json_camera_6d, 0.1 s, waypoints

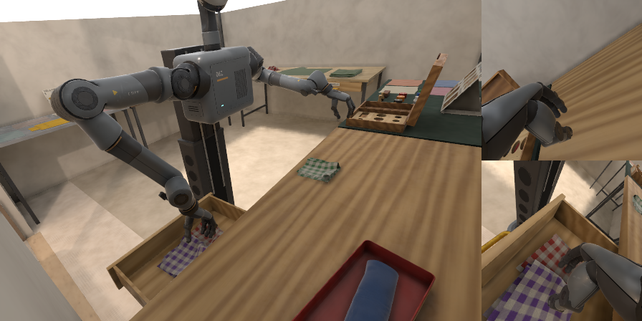R -159 271 870, -11 97 22, 63 -10 77, 56, tips 17 11 124, 27 84 125, 6 84 125, -16 84 121. L 506 -223 1180, 29 89 36, -84 6 53, 28, tips 17 -25 124, 26 -69 125, 6 -69 125, -15 -69 121. Base. Camera 1379, -11 -88 -47
{"right": {"position": [-0.159, 0.271, 0.870], "rotation": [-0.768, -0.223, 0.600, 0.631, -0.104, 0.769], "gripper": 0.056, "thumb": [0.017, 0.011, 0.124], "index": [0.027, 0.084, 0.125], "middle": [0.006, 0.084, 0.125], "ring": [-0.016, 0.084, 0.121]}, "left": {"position": [0.506, -0.223, 1.180], "rotation": [-0.455, 0.454, -0.766, -0.843, 0.056, 0.535], "gripper": 0.028, "thumb": [0.017, -0.025, 0.124], "index": [0.026, -0.069, 0.125], "middle": [0.006, -0.069, 0.125], "ring": [-0.015, -0.069, 0.121]}, "base": [0.000, 0.000, 0.000]}

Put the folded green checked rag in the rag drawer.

{"right": {"position": [-0.146, 0.230, 0.849], "rotation": [-0.768, -0.222, 0.601, 0.639, -0.193, 0.745], "gripper": 0.060, "thumb": [0.017, 0.009, 0.124], "index": [0.027, 0.085, 0.125], "middle": [0.006, 0.085, 0.124], "ring": [-0.016, 0.085, 0.121]}, "left": {"position": [0.506, -0.222, 1.180], "rotation": [-0.455, 0.454, -0.766, -0.843, 0.056, 0.534], "gripper": 0.028, "thumb": [0.017, -0.025, 0.124], "index": [0.025, -0.069, 0.125], "middle": [0.006, -0.069, 0.125], "ring": [-0.015, -0.070, 0.121]}, "base": [0.000, 0.000, 0.000]}
